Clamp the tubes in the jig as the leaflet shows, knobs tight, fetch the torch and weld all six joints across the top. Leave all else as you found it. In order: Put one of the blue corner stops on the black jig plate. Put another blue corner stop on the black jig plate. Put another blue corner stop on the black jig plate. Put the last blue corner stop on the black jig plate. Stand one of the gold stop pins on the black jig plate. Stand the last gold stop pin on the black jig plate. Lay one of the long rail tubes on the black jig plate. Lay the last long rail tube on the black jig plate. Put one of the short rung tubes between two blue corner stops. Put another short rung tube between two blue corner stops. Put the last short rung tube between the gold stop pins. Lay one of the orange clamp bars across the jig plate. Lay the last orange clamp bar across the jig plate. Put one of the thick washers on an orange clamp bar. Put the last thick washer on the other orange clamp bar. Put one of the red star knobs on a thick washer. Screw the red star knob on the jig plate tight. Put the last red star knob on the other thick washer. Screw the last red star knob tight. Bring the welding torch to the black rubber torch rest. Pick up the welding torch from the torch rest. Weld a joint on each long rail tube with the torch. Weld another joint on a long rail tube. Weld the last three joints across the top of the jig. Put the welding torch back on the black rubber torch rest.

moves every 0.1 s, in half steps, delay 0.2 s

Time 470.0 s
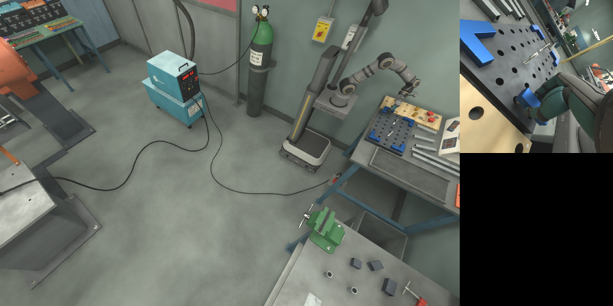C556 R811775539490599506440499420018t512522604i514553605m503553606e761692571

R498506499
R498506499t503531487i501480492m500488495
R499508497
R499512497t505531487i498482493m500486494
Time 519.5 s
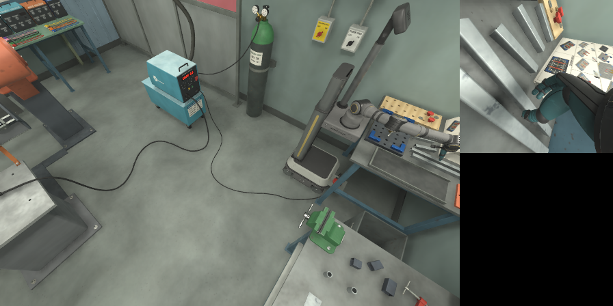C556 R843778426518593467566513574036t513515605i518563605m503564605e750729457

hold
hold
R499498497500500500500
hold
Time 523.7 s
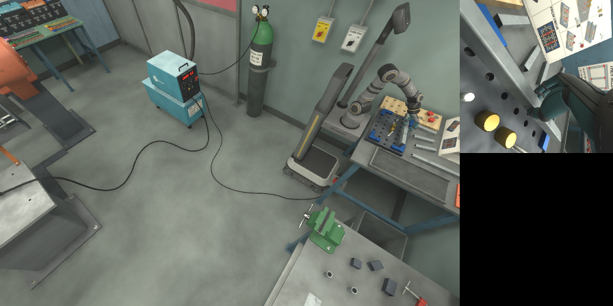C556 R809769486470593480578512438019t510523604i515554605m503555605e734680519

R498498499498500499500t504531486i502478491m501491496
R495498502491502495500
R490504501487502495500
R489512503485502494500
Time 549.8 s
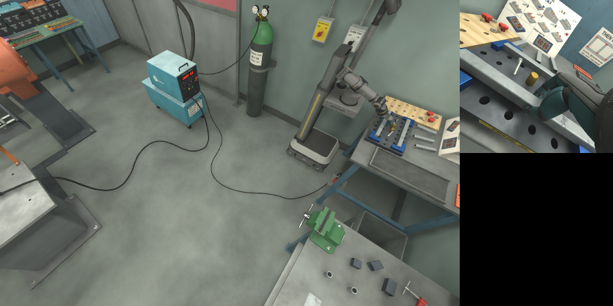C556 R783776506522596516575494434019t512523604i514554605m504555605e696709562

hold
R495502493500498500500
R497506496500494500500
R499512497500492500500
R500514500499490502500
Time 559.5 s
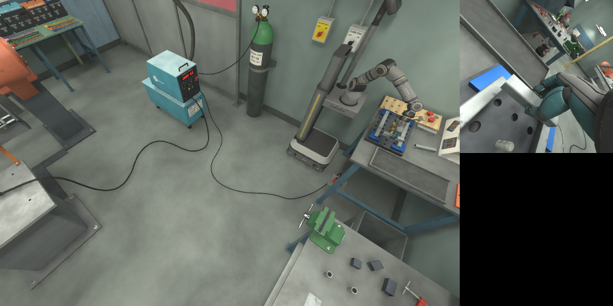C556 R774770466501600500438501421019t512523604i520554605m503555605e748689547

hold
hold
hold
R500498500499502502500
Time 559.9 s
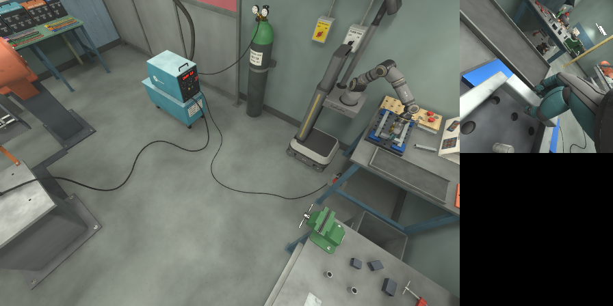C556 R774772466500600500438500422019t513523604i520554605m504555605e748690546

R498502499497506505500
R498504499495510509500
R499508497498510508500
R501512498
R498514499
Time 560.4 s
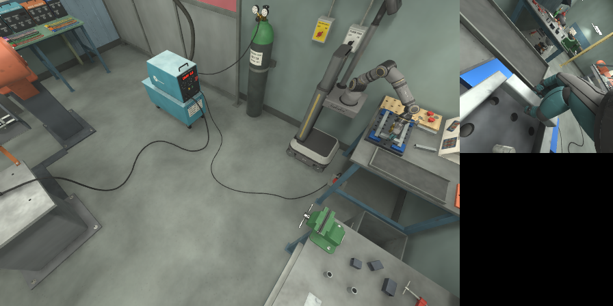C556 R773773466497600499435497424019t513523604i520554605m504555605e750690545

R500514500
R500514500
R500514500
R500516500
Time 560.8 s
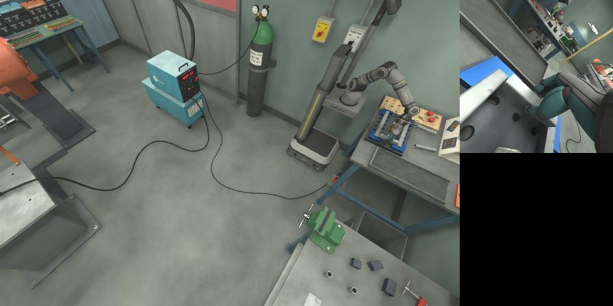C556 R773775465496600499434497425019t513523604i520554605m504555605e750691543

R500516500
R500516500
R500514500
R500514500
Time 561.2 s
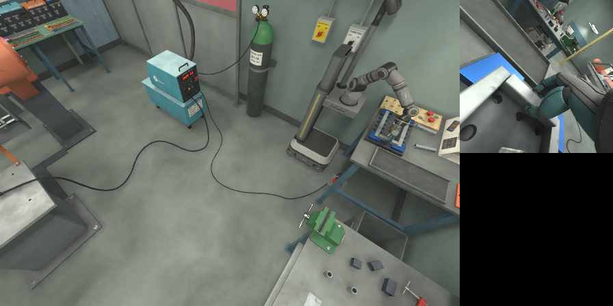C556 R773778465496600499434497425019t513523604i520554605m504555605e750692542

R499512497
R497508496e493506492
R497502494
Rt506530487i497481492
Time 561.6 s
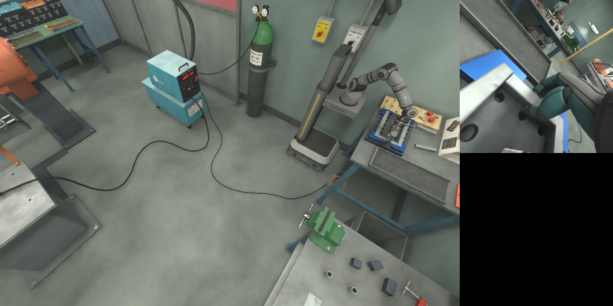C556 R773780465496600499434497425019t513523604i520554605m504555605e750693541

hold
R497500496
hold
hold
Rt503518495i498489497m500494498
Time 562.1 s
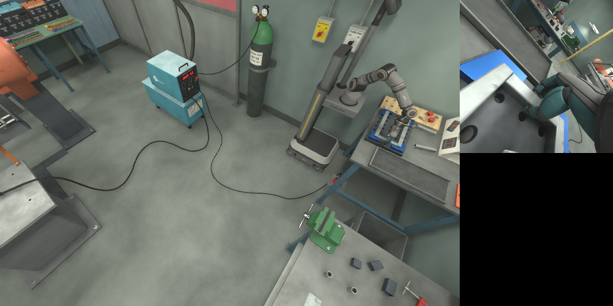C556 R773780465496600499434497425019t514522604i519554605m504555605e750693541

Rt500502500i500499500m500499500
R497498496t500499500i500501500m500501500
Rt500499500i501502500m500502500
Rt500499500i500502500m500503500
R500494500t500499499i500503500m500503500
R500476500t500494499i500507500m500507500
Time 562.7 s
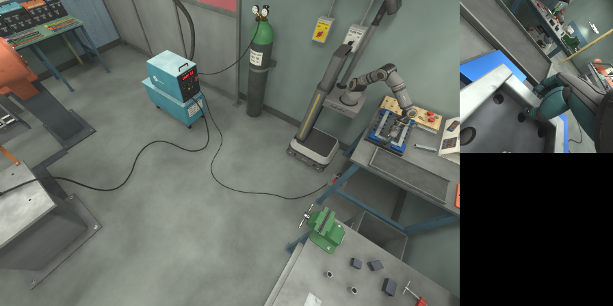C556 R773780465496600499434497425025t513519605i520555605m504557605e750693541

R508458502i499507500
R537452511498500499500t500496500
R575460525497500496500t500500501i498503500m499502500
R614476537496500495500
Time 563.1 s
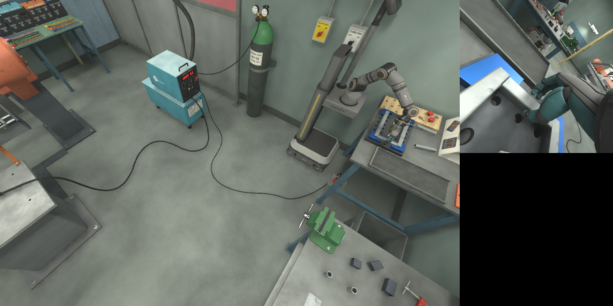C556 R773776465496600499434497425035t513514604i519562605m504563605e750692542

R639490546495500493500
R652496551495500493500t500501500e550518484
R657498554494498490500e556526481
R657500554494498490500
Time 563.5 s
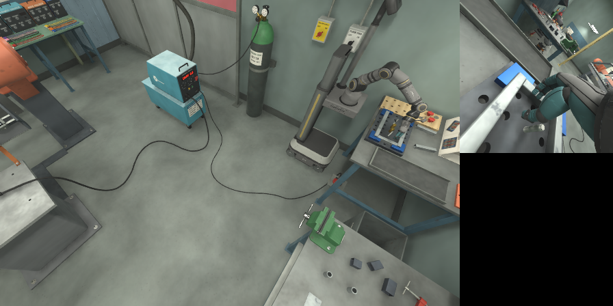C556 R793772471499600496434497425036t513515605i518564605m503564605e756693542

R659500555494498490500
R659500555496500491500
R659500555496500491500
R657500554496500491500
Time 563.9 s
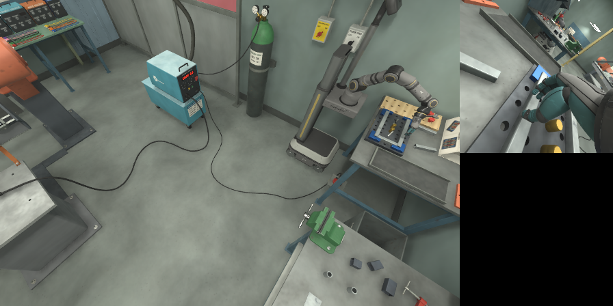C556 R817772479504600493434498425036t513515605i518564605m503564605e767698540

R656500556494498490500e598564501
R656500556493498492500e601574512
R653504554493498492500
R635516549495500493500
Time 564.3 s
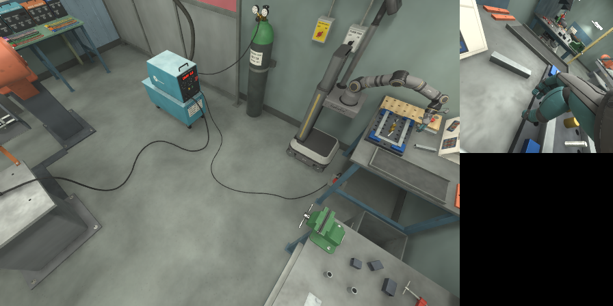C556 R839772486508599491434499425036t513515605i518564605m503564605e778705539

R610530540495500493500
R572540526
R541542513
R516532504
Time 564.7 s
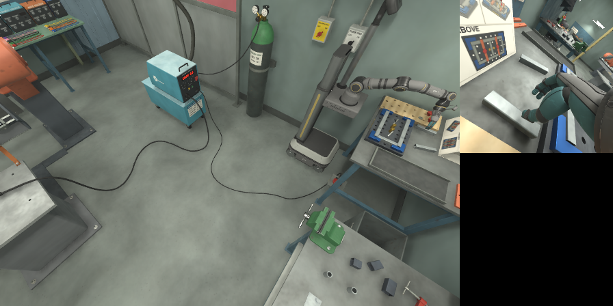C556 R861775494512599489434499425036t513515605i518564605m503564605e796721544

hold
hold
hold
hold
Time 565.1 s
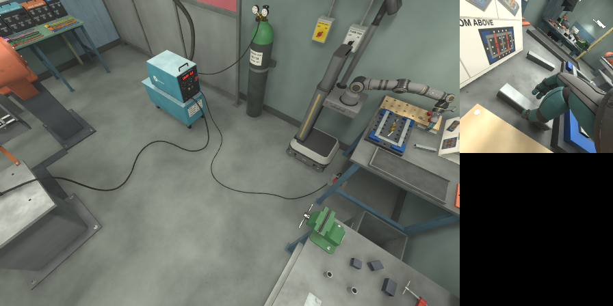C556 R863780495512598488434499425036t513515605i518564605m503564605e798724545

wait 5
R500512500t500506500i500496500m500495500
R502524501501498498500
R502534501i500496500m500495500
R500532500t500505500i500496500m500495500
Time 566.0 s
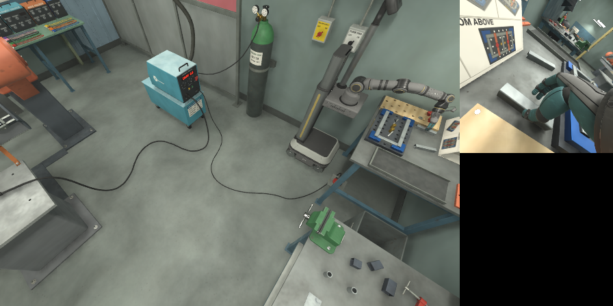C556 R863781495513598488434499424029t513519605i518561605m503561605e798724545

R500522500t500505500i500496500m500495500
Rt500505500i500496500m500495500
Rt499500500i500496501m501500500
Rt500506498i500498499m500497499
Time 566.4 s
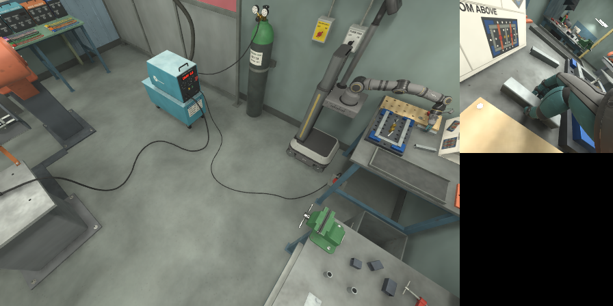C556 R864785495513598488435500424022t513522605i518557605m503557606e798725544

Rt501519494i500490497m500493497
R500498500t503530488i499483493m500489496
R498486499t503532486i499481493m501488495
R498468499
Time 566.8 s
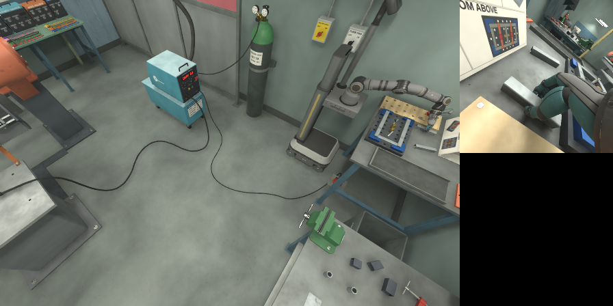C556 R864785495513598488435500424020t513524604i518556605m503556605e798726545

R498444499i500480492
R495428502m500488495
R475416516e465440497
R448414533
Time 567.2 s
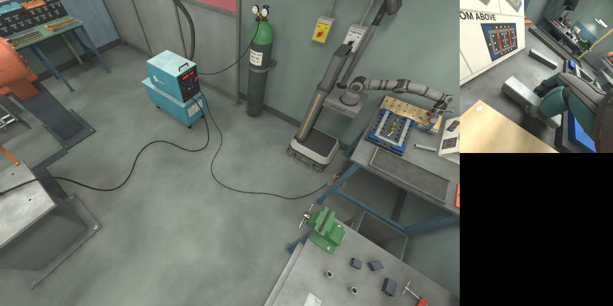C556 R864779495513598488435500424019t513524604i518556605m504556605e798723545

R414434553500498500500
R386460570
R368484583502496501500
R361494588e386388542
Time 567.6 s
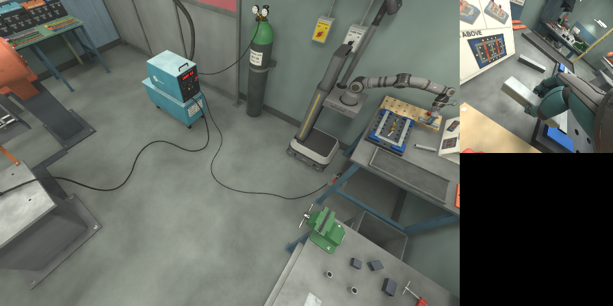C556 R856769500514598488436500424019t513524604i518556605m504556605e791712544

R359498587502498501500e390402559
R365500584502498501500
R380504573
R401510560
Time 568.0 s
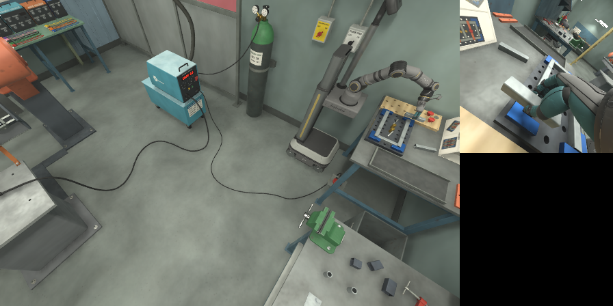C556 R833767515515598488437500422019t513524604i518556605m504556605e769691553

R432520540501500503500
R460528524
R481524510
hold
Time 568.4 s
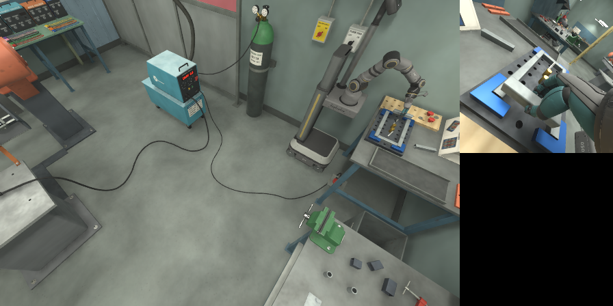C556 R821770523515598488438500422019t513524604i518556605m504556605e762684562

R497506501502500501500
hold
Rt504530486
hold
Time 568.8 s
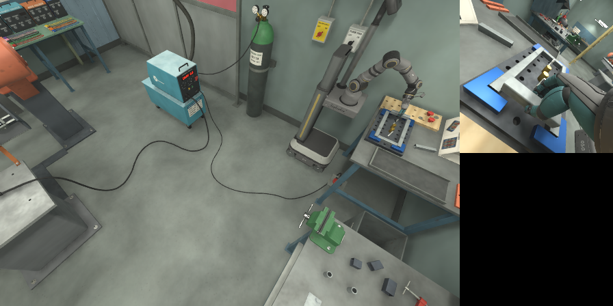C556 R820772524514598489438500422019t513524604i518556605m504556605e762684562

hold
R499500497501500503500
R499504497502500505500
R499508497
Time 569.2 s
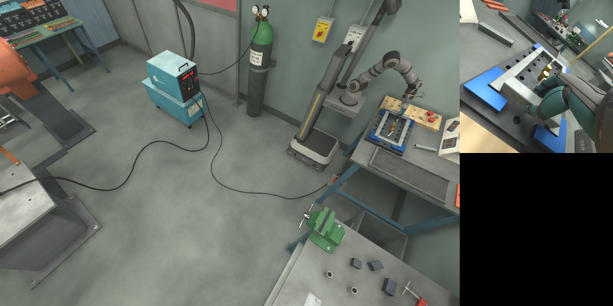C556 R820772524514598489438500422019t514524604i518556605m504556605e762685562

R499512497
R498512499
R498514499
R500514500
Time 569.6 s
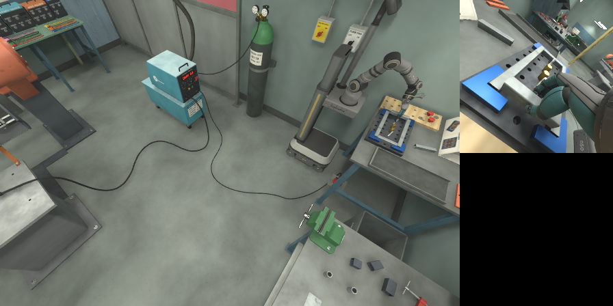C556 R820773523512599490438499422019t514524604i518556605m504556605e763685560

R500516500
R501516498
R501516498
R501514498
